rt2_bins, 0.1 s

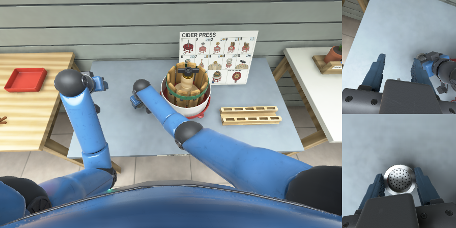R 604 158 42, 26 22 -94, 64 -77 0, 57. L 527 279 290, 58 8 -81, 14 -99 0, 50. Base. Camera 96 -1 829, 48 -2 -88, -3 -100 0

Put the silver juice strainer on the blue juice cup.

0 117 121 134 128 128 125 127 128 128 128 128 128 128 119 128 128 128
